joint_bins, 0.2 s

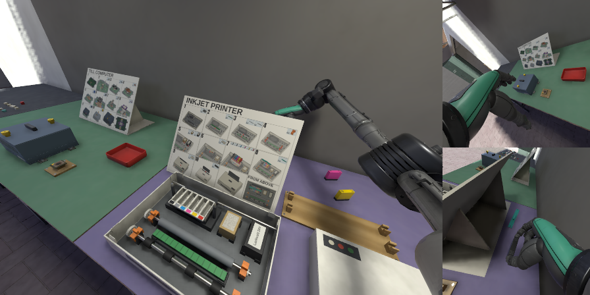R joints 91 50 -53 37 104 -92 -43, 605 -423 146, -20 28 -94, 80 60 1, 30, tips 15 14 124, 15 74 125, 6 45 63, -10 42 56, -22 41 51. L joints 78 70 -19 104 68 -88 20, 532 395 374, 34 1 -94, -94 -1 -34, 96, tips 15 12 123, 21 -106 124, 4 -106 125, -13 -107 122, -28 -104 102. Torso joints 197. Base. Camera 169 -30 439, 77 -30 -56, -32 -94 6

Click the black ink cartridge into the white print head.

129 128 128 129 128 127 129 38 128 128 128 128 128 128 128 128 128 128 128 128 128 128 128 128 128 128 128 128 128 128 255 128 128 128 128 128 128 128 128 128 128 128 128 128 128 128 128 128 128 128
